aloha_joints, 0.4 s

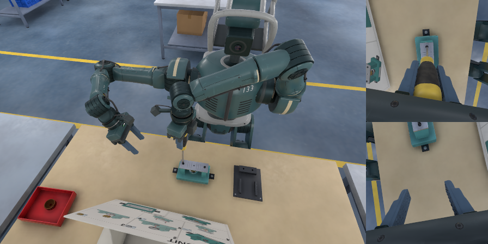R joints 98 94 -85 120 -57 87 119, 321 -320 144, 0 50 -86, 100 0 1, 60. L joints 145 -16 -116 80 -26 72 143, 329 -144 210, -1 0 -100, -96 30 1, 29. Torso joints 333. Base. Camera 758 -59 790, -66 -13 -74, -18 98 -1
[2.526, -0.275, -2.027, 1.392, -0.451, 1.262, 2.503, 0.26, 1.714, 1.634, -1.481, 2.091, -0.997, 1.521, 2.071, 0.54, 0.333, 0.000, 0.000, 0.000]

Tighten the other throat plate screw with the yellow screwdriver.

[2.498, -0.267, -2.004, 1.395, -0.492, 1.268, 2.398, 0.00, 1.714, 1.633, -1.481, 2.091, -0.997, 1.521, 2.071, 0.54, 0.333, 0.000, 0.000, 0.000]
